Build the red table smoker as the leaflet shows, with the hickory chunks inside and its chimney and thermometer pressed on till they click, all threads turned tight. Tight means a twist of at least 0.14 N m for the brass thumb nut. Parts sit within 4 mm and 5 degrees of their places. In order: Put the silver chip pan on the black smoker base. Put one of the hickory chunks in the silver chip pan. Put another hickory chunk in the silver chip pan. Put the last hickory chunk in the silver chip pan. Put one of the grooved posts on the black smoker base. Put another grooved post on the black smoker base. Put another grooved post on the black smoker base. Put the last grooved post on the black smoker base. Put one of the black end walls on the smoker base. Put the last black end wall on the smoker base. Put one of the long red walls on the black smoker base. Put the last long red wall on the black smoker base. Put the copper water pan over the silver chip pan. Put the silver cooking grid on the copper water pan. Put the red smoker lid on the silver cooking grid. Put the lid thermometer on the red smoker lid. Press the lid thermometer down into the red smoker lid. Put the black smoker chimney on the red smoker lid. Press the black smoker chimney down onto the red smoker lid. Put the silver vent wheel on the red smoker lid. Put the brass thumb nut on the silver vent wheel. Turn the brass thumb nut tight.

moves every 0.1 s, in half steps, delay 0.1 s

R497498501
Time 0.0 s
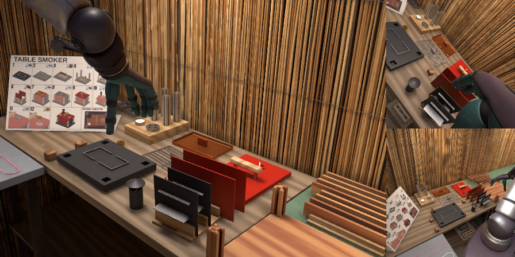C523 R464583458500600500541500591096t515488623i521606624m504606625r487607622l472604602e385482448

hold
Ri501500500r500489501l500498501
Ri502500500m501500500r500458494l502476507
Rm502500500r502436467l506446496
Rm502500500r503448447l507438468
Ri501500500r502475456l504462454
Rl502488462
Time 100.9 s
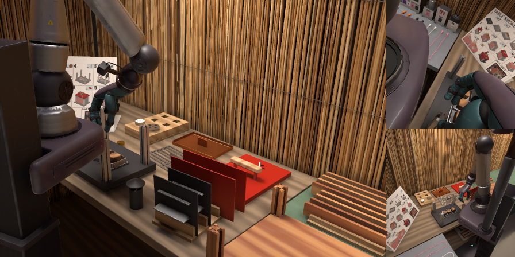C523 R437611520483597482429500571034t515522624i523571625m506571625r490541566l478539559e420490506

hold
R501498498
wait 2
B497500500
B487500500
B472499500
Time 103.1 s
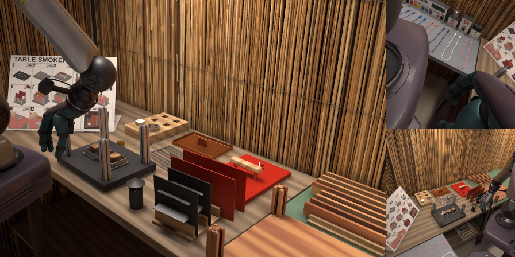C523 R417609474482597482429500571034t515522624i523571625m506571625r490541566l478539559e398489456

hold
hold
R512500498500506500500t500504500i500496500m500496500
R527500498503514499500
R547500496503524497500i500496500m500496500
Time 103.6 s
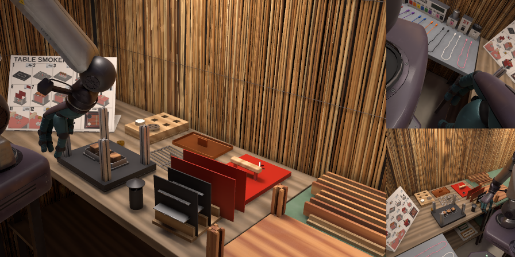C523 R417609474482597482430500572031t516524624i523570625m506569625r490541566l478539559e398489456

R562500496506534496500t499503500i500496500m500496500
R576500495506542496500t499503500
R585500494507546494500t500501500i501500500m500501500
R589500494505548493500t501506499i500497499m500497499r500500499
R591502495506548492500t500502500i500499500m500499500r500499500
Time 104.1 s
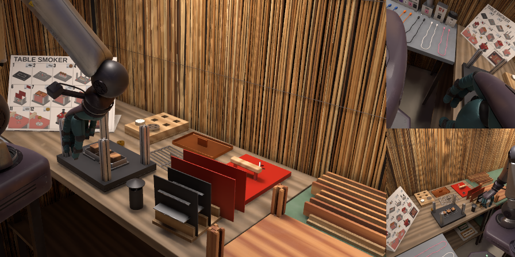C523 R431609473481598491451499587023t515528624i524566625m506566625r490541566l478539559e404490461

R591502495504550491500t501509498i499495499m500495499r500500499l501501499
R591502495504550491500t501517495i499491498m500492497r500500497l501501498
R591504495504550491500t500503500i500499500m500499500r500501500l501500500e538514524
R589504494504550491500t499492502i501504501m500504501r500500501l500500501e538516524
R588506496504550491500
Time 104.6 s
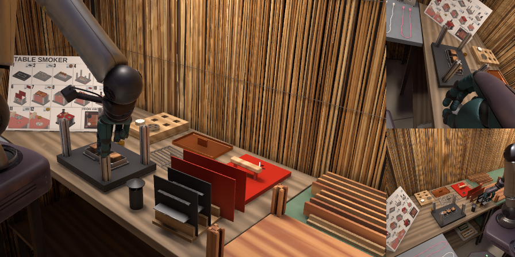C523 R450610472485599499483498599005t516540622i523559624m506560623r490541564l479539558e412493466

R588506496502550490500m500503501l500500501
R588506496502548490500
R588508496501548492500
R588510496499550491500
R588512496499550491500
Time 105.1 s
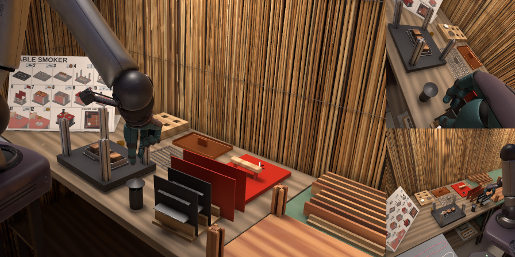C523 R468611471492600504517497598020t515529624i524564625m506565625r490541566l479539560e419496469

R588514497500550489500e525518523
R586518497498548488500
R578524495498546490500
R566528497497542492500
R548528498499534493500
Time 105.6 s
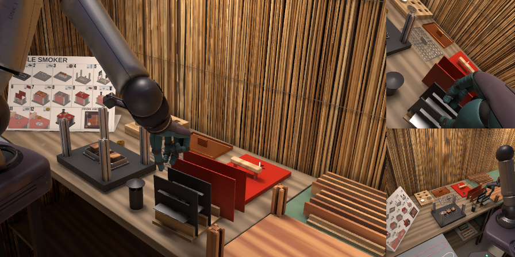C523 R486615470499600505549496587020t515529624i524564625m506565625r490541566l479539560e425500474

R530526500498526495500
R514518497
hold
R501502498501502498500
hold
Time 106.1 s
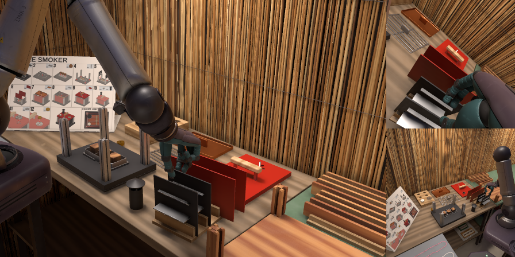C523 R491619470502600503561496579020t515529624i524564625m506565625r490541566l479539560e428503476

R498500499
hold
hold
R494512498
R493526497500502500500
R493544497
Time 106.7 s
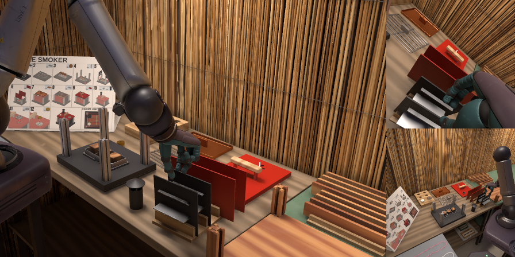C523 R491620470503600504561495579020t515529624i524564625m506565625r490541566l479539560e429503477

R494552498
R494552498
R497542497
R497526497
R499514497
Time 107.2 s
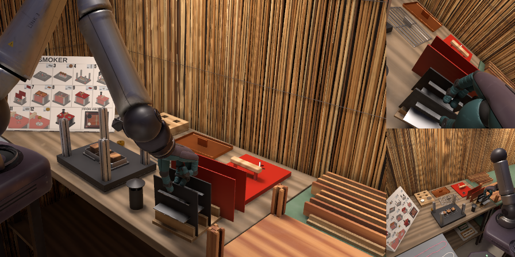C523 R490630470503600504561496579020t515529624i524564625m506565625r490541566l479539560e436508479

hold
hold
R498498499
R498498499
hold
hold
R497498501
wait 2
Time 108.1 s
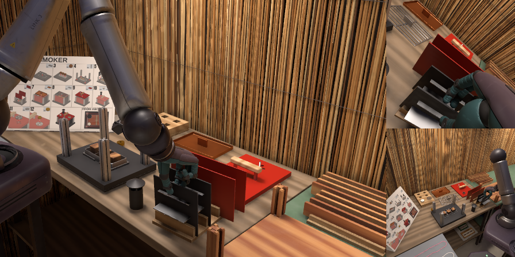C523 R490631470503600504561495579020t515529624i524564625m506565625r490541566l479539560e438509480

hold
hold
Rt500505500i500496500m500496500
hold
Ri500496500m500496500
Rt500504500i500496500m500496500
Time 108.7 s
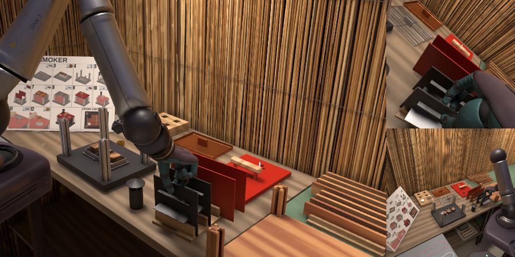C523 R490631470503600504561495579013t515533624i524561625m506561625r490541566l479539560e437509480

Rt500504500i500496500m500496500
Ri500495500m500496500
Rt500504500i500495500m500495500
Rt500504500i500495500m500495500
Rt500504500i500495500m500495500
